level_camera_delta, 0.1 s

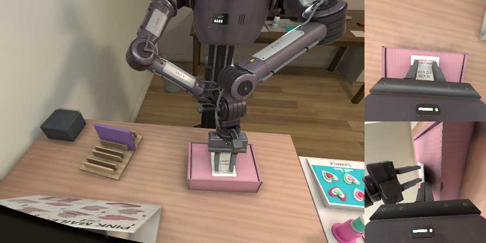R 142 557 429, -3 41 -91, 1 91 40, 0. L 125 562 350, -1 95 -31, -100 0 5, 36. Base. Camera 1498, -1 71 71, 100 2 0

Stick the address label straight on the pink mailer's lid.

R500500501500500500509 L502506500500500500501 B500500500
